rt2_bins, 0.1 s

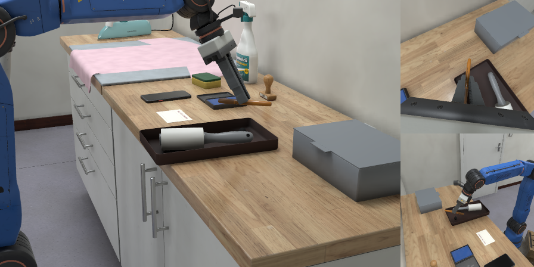R 739 329 100, 47 7 -88, 7 -100 -4, 11. Camera 1199 -973 499, -38 86 -34, 91 41 0

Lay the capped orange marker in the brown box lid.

0 120 114 124 125 129 140 254
